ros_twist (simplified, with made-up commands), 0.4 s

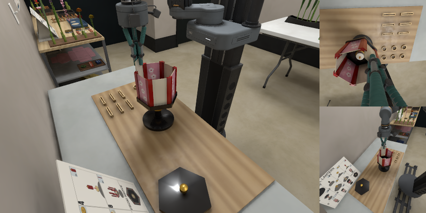R 549 132 299, 0 0 -100, 64 -77 0, 6. Base. Camera 809 723 594, -39 -67 -63, -85 53 -3

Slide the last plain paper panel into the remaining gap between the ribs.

twist: {linear: {x: 0.001, y: 0.000, z: -0.086}, angular: {x: 0.00, y: 0.00, z: 0.00}}
gripper: {position: 0.000}
cmd_vel: {linear: {x: 0.000, y: 0.000}, angular: {z: 0.000}}
